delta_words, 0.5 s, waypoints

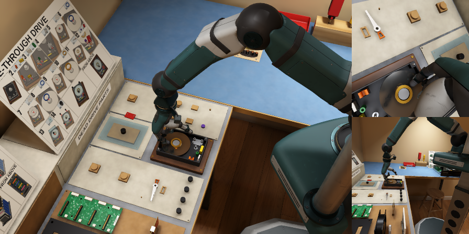R 4 1072 764, 60 80 2, -80 60 -3, 52, tips 15 1 124, 15 92 126, 6 43 74. Base. Camera 1145, 0 79 62, 100 0 0

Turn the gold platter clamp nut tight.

R left 2 away 4 ccw 66 open 1t500500500i500501500m500500500
